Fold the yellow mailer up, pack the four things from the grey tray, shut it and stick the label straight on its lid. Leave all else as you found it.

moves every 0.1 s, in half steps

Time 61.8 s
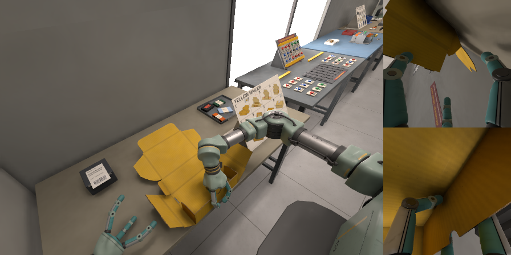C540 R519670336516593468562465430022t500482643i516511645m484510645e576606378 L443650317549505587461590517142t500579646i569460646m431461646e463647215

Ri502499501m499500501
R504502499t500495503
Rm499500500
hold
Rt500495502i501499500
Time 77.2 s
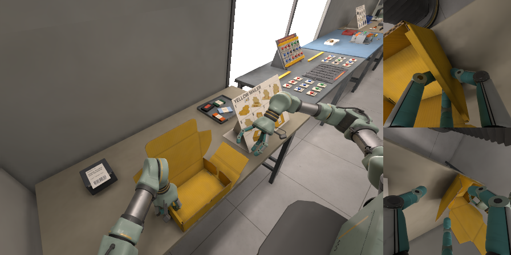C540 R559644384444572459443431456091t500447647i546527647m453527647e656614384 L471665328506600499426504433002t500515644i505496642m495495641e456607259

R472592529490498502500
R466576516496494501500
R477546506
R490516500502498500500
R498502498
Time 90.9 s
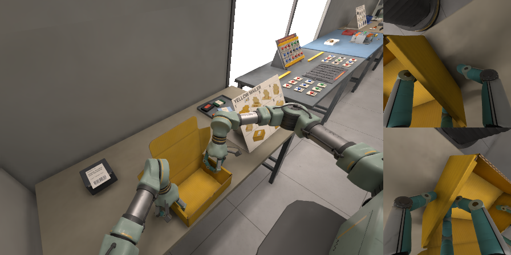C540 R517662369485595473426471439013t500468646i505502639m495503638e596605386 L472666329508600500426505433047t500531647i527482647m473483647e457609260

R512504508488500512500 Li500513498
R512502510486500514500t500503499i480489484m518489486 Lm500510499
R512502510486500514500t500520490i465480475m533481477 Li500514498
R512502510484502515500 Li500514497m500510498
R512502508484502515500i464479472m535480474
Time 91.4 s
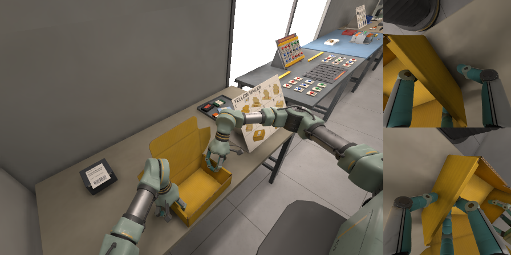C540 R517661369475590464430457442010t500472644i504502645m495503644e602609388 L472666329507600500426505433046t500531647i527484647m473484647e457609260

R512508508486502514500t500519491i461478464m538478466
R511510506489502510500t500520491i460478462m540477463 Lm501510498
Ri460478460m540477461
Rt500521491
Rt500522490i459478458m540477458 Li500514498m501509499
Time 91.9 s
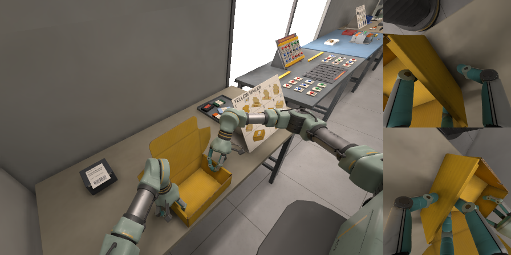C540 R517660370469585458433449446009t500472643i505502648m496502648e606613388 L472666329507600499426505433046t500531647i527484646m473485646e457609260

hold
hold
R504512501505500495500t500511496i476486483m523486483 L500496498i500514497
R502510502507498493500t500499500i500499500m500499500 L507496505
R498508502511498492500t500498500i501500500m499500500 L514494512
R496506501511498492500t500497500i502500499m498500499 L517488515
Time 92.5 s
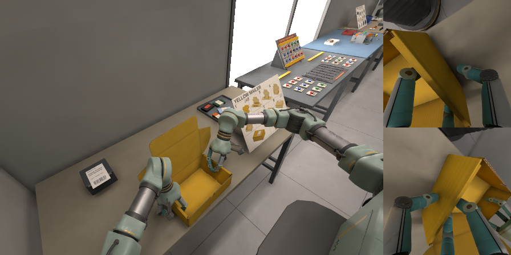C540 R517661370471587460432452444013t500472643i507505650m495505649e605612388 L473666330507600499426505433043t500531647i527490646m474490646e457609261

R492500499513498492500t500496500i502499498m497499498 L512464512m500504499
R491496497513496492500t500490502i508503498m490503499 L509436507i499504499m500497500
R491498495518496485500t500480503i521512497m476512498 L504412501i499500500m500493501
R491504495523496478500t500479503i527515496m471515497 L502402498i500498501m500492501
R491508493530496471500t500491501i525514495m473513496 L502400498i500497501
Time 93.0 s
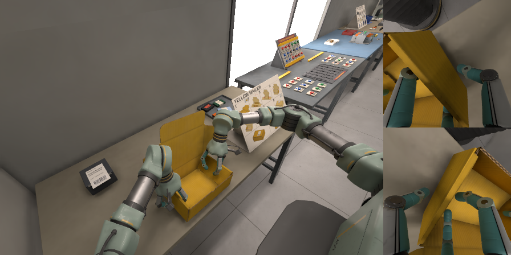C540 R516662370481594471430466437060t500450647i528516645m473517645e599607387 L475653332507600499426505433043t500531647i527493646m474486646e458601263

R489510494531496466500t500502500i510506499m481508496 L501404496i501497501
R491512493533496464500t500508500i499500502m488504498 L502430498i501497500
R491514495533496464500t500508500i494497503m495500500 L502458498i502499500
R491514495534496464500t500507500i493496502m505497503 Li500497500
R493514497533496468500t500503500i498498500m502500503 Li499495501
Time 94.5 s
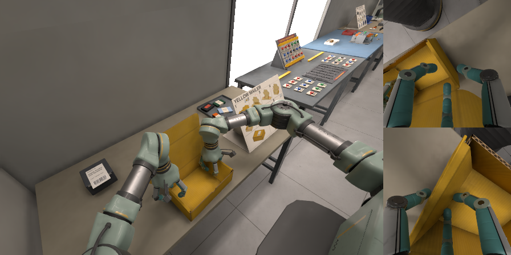C540 R516666372504600492427498431044t500456647i519511647m480513647e583598381 L475642332507600499426505433045t500531647i527485647m474485646e458593263

R509498507488500512500m505496500
R509498507488500512500i495497500m505496500
R509498507489500510500m505496499
R509498505489502510500t500507499i491495496m509494496
R509498505489502510500t500521495i478487485m522487485
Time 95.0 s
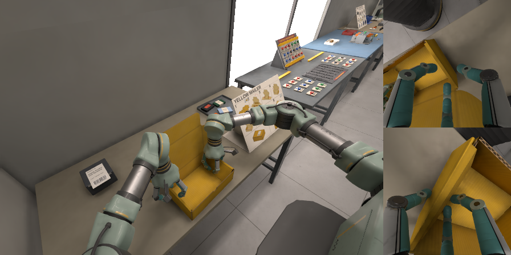C540 R517666374497599485427487432030t500459646i511507646m488508646e589601384 L475642332507600499426505433045t500531647i527485647m474485646e458593263

R511498506490502512500t500532489i468481472m532481473
Rt500531488i472483474m527483475
Rt500528488i472484475m528484476
hold
Rt500526488i472484475
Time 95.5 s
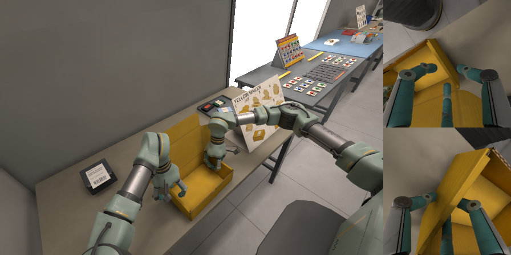C540 R518666374492598481428481434011t500470644i505502642m495502641e593603386 L475642332507600499426505433045t500531647i527485647m474485646e458593263

Rt500527488i471484474m528484475
L502498498
hold
R502498498
R504500497i470484472m529484474 L499498496
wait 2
R502498498 L502498498
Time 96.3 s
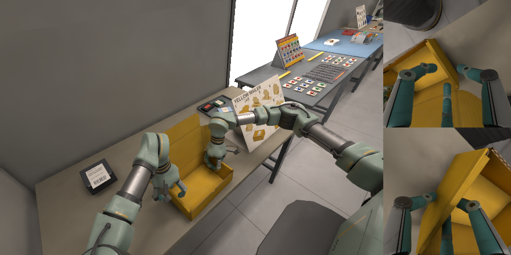C540 R518666374492598481428481434011t500470645i505502642m495502642e594603386 L474642332507600499426505433045t500531647i527485647m474485646e458593263

hold
hold
hold
Rt500526488i471485474m527485475
R502496498504500497500t500513496i485492490m515492490
R502496498505500495500t500499500i499500500m501500500
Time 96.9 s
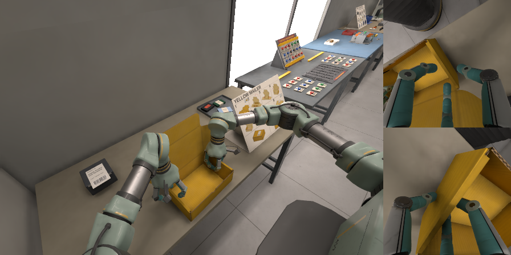C540 R518666374492598481428481434011t500470645i505501643m495502642e594603386 L474642332507600499426505433045t500531647i527485647m474485646e458593263

R500494498507500495500t500498500i501501500m499501500
R500494498509500494500t500498500i502502500m498502500
R499496496512500490500t500498499i503502499m498502499
R499496494516500485500t500492500i512507501m488507501
R499500494521500480500t500490501i522513503m478512503
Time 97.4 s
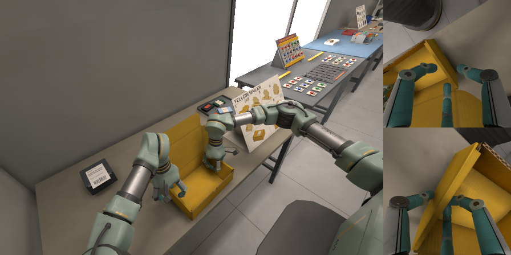C540 R518665374499599489427491433028t500461645i512506644m488507643e590600384 L475642332507600499426505433045t500531647i527485647m474485646e458593263

R497502494524498476500t500490501i523514503m475514503
R497504494528498471500t500497501i513508502m478512502
R497504494529498469500t500503501i504503501m484509501
R499506494529498467500t500506500
R499504496529498469500t500503500i497499500m497501500
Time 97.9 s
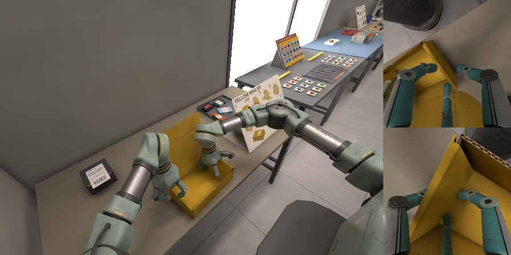C540 R518667374519598507429519432064t500458647i529517647m461522646e577594378 L474642332507600499426505433045t500531647i527485647m474485646e458593263

R501504496521498478500t500499500i496497500m502499501
R502502498512498488500i496497500m504498500
Ri496497500m504498500
R504502499i495497500m504498500
Ri495497500m504498500
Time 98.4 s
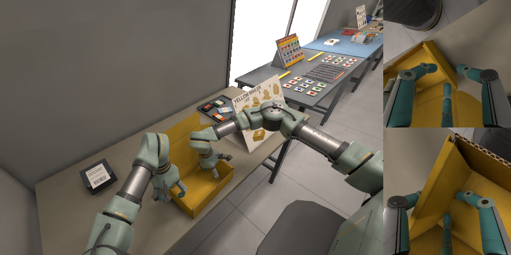C540 R518667374526595514431529434058t500456647i524515647m466520646e571593373 L474642332507600499426505433045t500531647i527485647m474485646e458593263

R502502500i495497500m504498500
R502502500i495496500m504498500
Ri495496499m504498500
Ri494496499m504498500
Ri494496499m504498500
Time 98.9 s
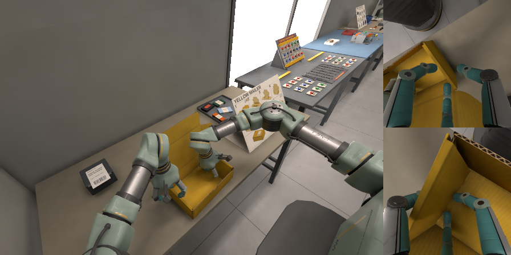C540 R518668374526595515431529433049t500456647i518511647m472517646e571593373 L474642332507600499426505433045t500531647i527485647m474485646e458593263

Rm504498501
Ri495497500m504498500
Ri495497500m504497500
Ri495496500m505497500
Ri495496499m504497500
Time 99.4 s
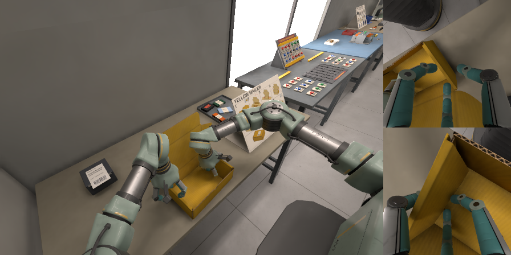C540 R518668374526595514431529433041t500456647i513508648m477513647e571593373 L474642332507600499426505433045t500531647i527485647m474485646e458593263

Ri494496499m504497500
Ri494496499m505497500
Ri495496499m505497500
Ri495496499m505497500
Ri495496499m505497500
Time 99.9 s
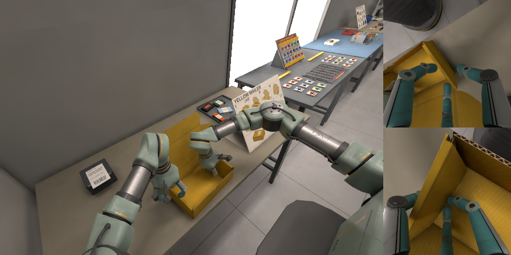C540 R518668374526595514431529433031t500456647i507505647m484509647e571593373 L474642332507600499426505433045t500531647i527485647m474485646e458593263

Rm505497500
Rm505497500
Rm505497500
Rm505497500
Rm505497500
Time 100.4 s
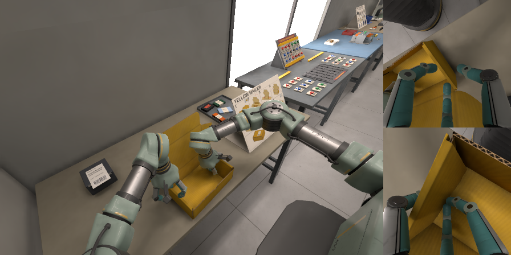C540 R518668374526595514431529433025t500456647i505504647m490505647e571593374 L474642332507600499426505433045t500531647i527485647m474485646e458593263

R504498499m506497500
Rt500501500i498498499m503499499
Rt500514497i483490488m517491488
Rt500527492i470483474m529483474
Rt500535487i464479461m536480463
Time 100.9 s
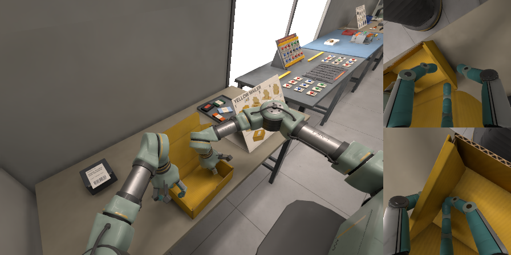C540 R518668374526596514431529433015t500463646i503500646m494501645e571593374 L474642332507600499426505433045t500531647i527485647m474485646e458593263

Rm535482465
Rt500529488i463482463m537483465
Ri462485464m538486466
R502496500498500502500
R502492500491500510500t500523489m539486465
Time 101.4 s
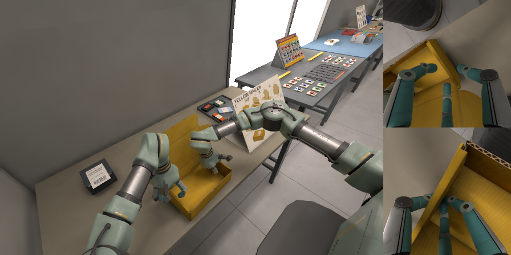C540 R518668374525596514431527433011t500472644i502495645m494495645e571593374 L474642332507600499426505433045t500531647i527485647m474485646e458593263

R504490501487502516500t500524489
R504488501481502521500m539485464
R504488501481502521500i462485462m540485463
R504488501479502522500t500523489m540485462
R506488501479502522500
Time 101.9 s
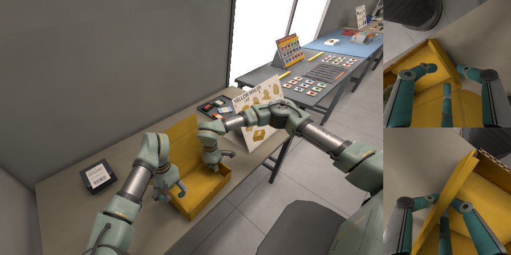C540 R518666374511599500428508432009t500475643i503495646m494496646e580595379 L474642332507600499426505433045t500531647i527485647m474485646e458593263

R505488503479500522500m541484461
R507486503480500524500t500522489i462484461
R507488503480500524500
R507488503480502524500m541484460
R507488503479502522500
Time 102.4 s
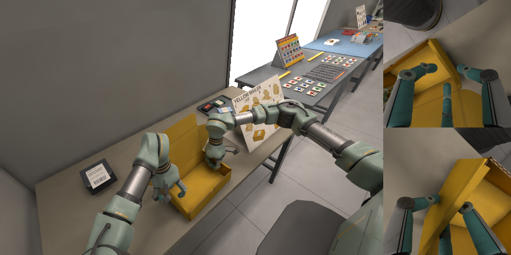C540 R518665374495599486428487432008t500477642i503496646m494496647e591600385 L474642332507600499426505433045t500531647i527485647m474485646e458593263

R504488501483502519500
Ri461484460
hold
R502496498498500502500
hold
hold
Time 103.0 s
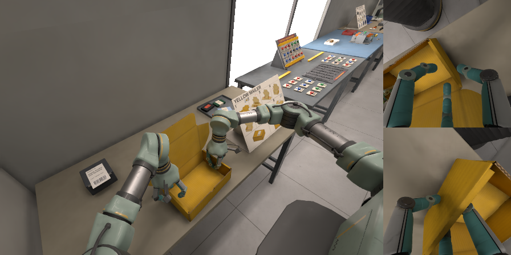C540 R518664374488597480428478434007t500478642i503496647m494497647e596603386 L474642332507600499426505433045t500531647i527485647m474485646e458593263

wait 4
R502500498 L525494504503514506500t500497499i496502499m502501499
R502502498498500502500 L546492510504530512500t500491497i489506496m510505497
R502504498499500504500 L568488517505542515500t500498500i497501499m502501500
R504504497 L574488518505546517500t500489496i486508494m514508494
R504504497501500504500 L576488518505548517500t500501502i502499502m498499502
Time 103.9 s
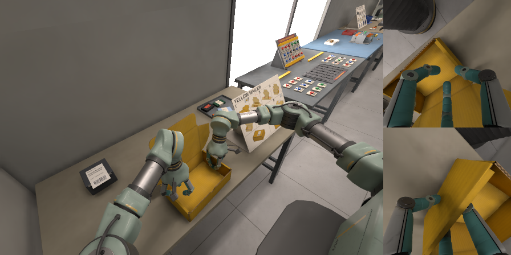C540 R518664374487597479429476434007t500478642i503496647m494497647e597604387 L482641334500600501415500448031t500525645i520489644m480488645e460591267

R504504497501500504500 L576488518507548517500t500495499i493504498m507504498
R504504497 L574490516507548517500t500505502i507496503m494496503
R504504499501500504500 L574488518507548517500t500503501i505497502
L574490520505548517500
L579494521505548515500m497499501
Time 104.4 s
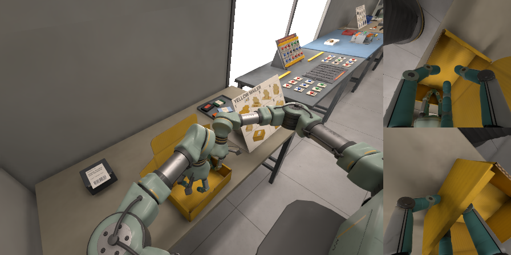C540 R519666374485597480429475434007t500478642i503496647m494497647e598605387 L497640338489599507403491478034t500525646i522488646m479487646e466586275

L581500525505548517500
L586506530505548517500
R499496496 L591514535505548517500
L598520542505546517500
L601528548507546519500
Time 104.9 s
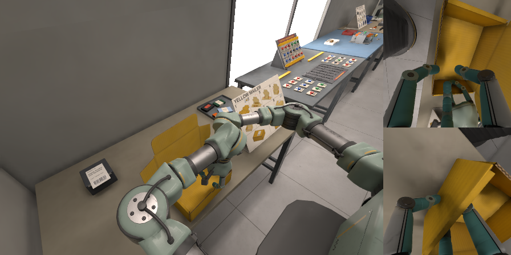C540 R519666374485597480429475434007t500478642i503496647m494497647e598605387 L514641345481597515403479510035t500526646i522487646m478487646e475584287

L604532550507546519500
L602534552507548519500
L598532553505544517500
L584530551504534513500
L563526546504522510500
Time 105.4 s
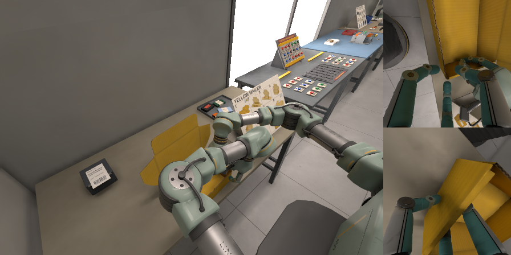C540 R519666374485597480429475434007t500478642i503496647m494497647e598605387 L533648357474593525414466538035t500526646i522487646m478487646e492585302

L538518532503512504500
hold
hold
hold
hold
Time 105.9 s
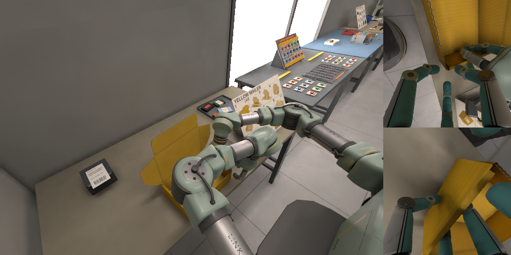C540 R519666374485597480429475434007t500478642i503496647m494497647e598605387 L538651361474593527417464542035t500526646i522487646m478487646e497586305

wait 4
L497496496
hold
hold
hold
L501508496
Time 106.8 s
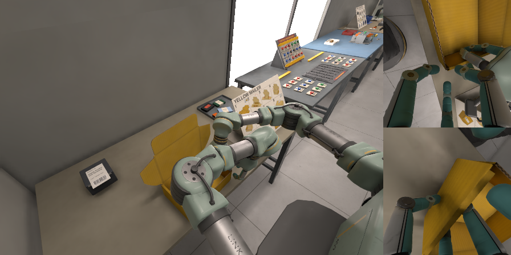C540 R519666374485597480429475434007t500478642i503496647m494497647e598605387 L538651361474593527417464542035t500526646i522487646m478487646e496586305

L501518496
R502500498 L501530496
R500502498 L501534496
R500504498m541483459 L501536496
R499504496 L499544496
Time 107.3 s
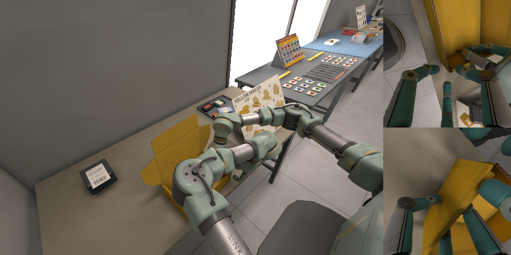C540 R519666374485597480429475434006t500478642i503497647m494497647e598606387 L538654361473592529417463541037t500528646i522487646m478487646e496589305

L497544496
R500504498t500519491i462483460m540482459 Lt500497501
Rt500513495i474489475m529488474 Lt500495501
Rt500500502i501504494m502503493
Rt500491505i521516499m481515499 Lt500494502
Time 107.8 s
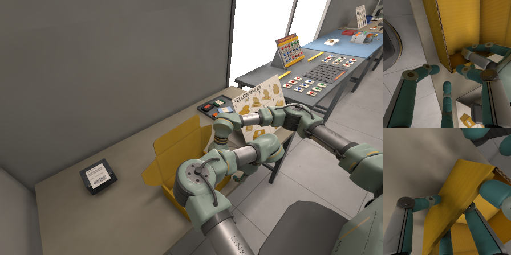C540 R519667375485597480429475434007t500478642i505499645m493500645e598606387 L538655361471591531418460540037t500529646i522487646m478487646e497589306

Rt500490506i523517501m479516500
Rt500490505m481514503 Lt500493502
R498500500t500496501 Lt500493501
Rt500499500i504503500 Lt500492501
Rt500501499
Rm500501500 Lt500492500
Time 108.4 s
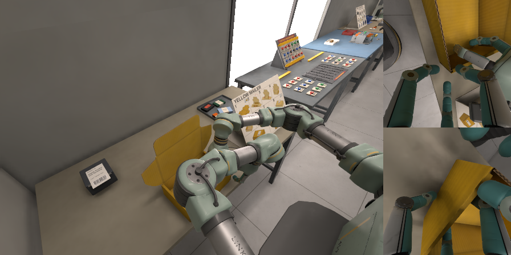C540 R519667374485597480429475434046t500469647i527515646m473516647e598606387 L538654361470590531418459540036t500527647i522487646m478487646e497589306

Lt500492500
hold
Lt500492499
Lt500491499
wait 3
Lt500491499
R498500502
R497502505
hold
Lt500491499
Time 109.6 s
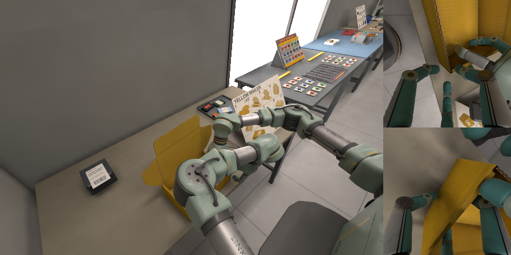C540 R519667374485597480429475434046t500469647i527515646m473516647e598606387 L538654361470590531418459540036t500526647i522487646m478487646e497589306

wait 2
L497504492488502492500
L491472485488504492500
L472458468487512494500t500490498
L454454445487522496500
L433462424488532500500t500503500e416478437
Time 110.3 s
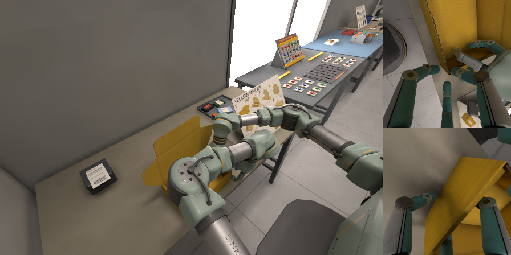C540 R518668376485597479429475434046t500469647i527515646m473516647e598606387 L534650358474593527419463547030t500517646i522487646m478487646e493585303

L420478412486538502500t500507501
L410490412485542505500t500508501
L406496412483542507500
L406496412483542507500
L408496410485542507500
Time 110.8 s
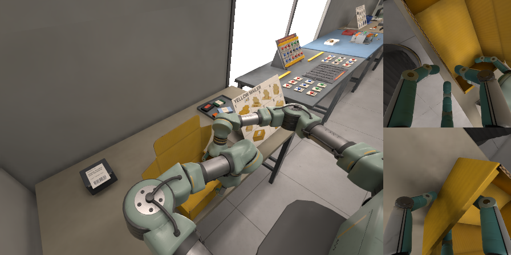C540 R518667375485597480429475434046t500469647i527515646m473516647e598606387 L517648341478594524437467570035t500526647i522487646m478487646e475581286

L408496410485544507500
L406496410485544507500
L409498414485540507500
L414502421487538506500
L423508430489532506500
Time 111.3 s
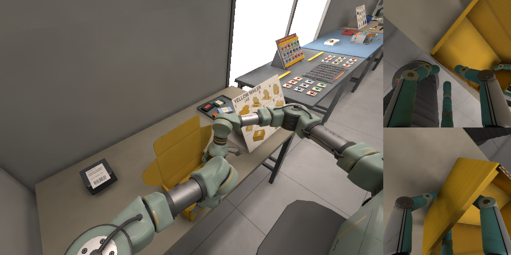C540 R518667375485597480429475434046t500469647i527515646m473516647e598606387 L499648324480596521461473588035t500526647i522487646m478487646e461579263

L434514442493528505500
L455510461
L476506478498510502500
hold
hold
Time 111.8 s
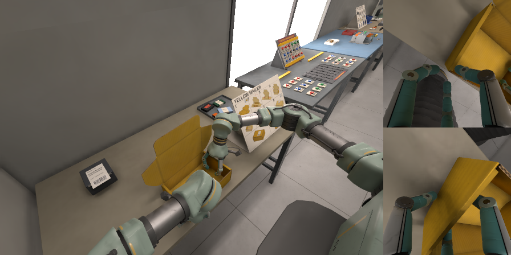C540 R518667375485597480429475434046t500469647i527515646m473516647e598606387 L490650316481596520473475593035t500526647i522487646m478487646e457580252

L502498500
hold
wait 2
L504498499
hold
hold
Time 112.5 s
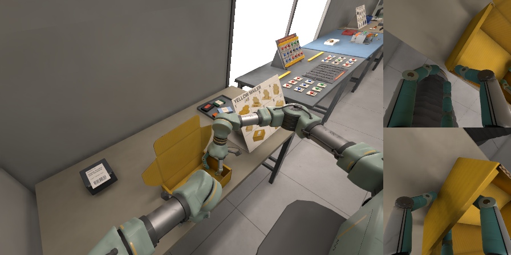C540 R518667375485597480429475434046t500469647i527515646m473516647e598606387 L490650316481596520474475593035t500526647i522487646m478487646e457580252

L502498500
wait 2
L500508498
L499518496
L499528496
L499534496
L502538498
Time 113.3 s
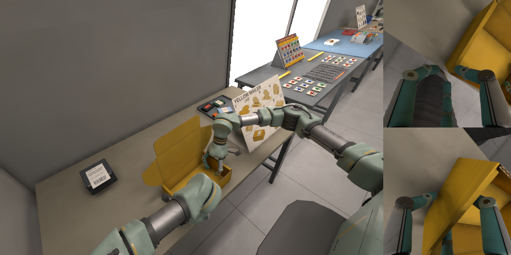C540 R518667375485597480429475434046t500469647i527515646m473516647e598606387 L490653316481596521474474593035t500525646i522487646m478487646e456582252

L501544496
L501544496
Lt500501502
Lt500501503
hold
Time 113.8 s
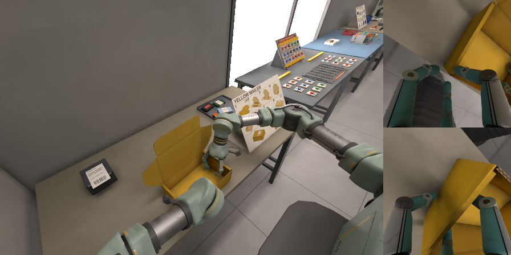C540 R519667374485597480429475434046t500469647i527515646m473516647e598606387 L490654317479594525474470592035t500525644i522487646m478487646e456584252

Lt500502504
L501532492487500494500
L501502494t500503505
L503474495
L502470498t500503504
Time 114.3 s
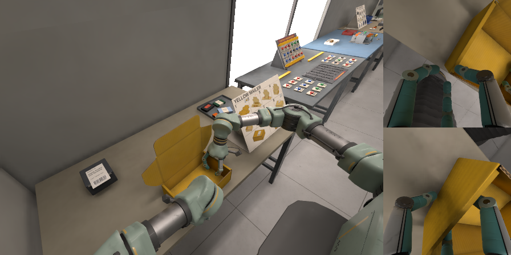C540 R518668375485597480429475434046t500469647i527515646m473516647e598606387 L490653316480595522474473593036t500526648i522487646m478487646e456583252

L502472500
Lt500500498
Lt500498497
hold
hold
